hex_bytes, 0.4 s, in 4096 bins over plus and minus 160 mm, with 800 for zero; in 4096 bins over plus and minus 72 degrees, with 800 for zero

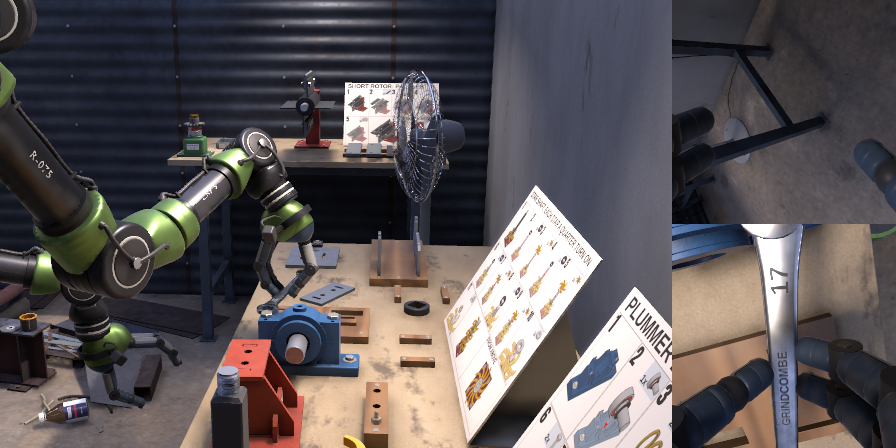R -87 448 1215, -4 100 -2, -97 -4 24, 11, tips 0 -14 145, 12 14 146, -12 13 146. L -330 639 1251, 64 70 31, -61 71 -36, 80, tips 0 50 145, 12 -48 146, -12 -48 146. Base. Camera 1350, 0 27 96, 100 0 0

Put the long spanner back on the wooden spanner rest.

7B1808802800800800FFF8008008008008008008008008008008008008008008005CF800800800800800800800800800800800800
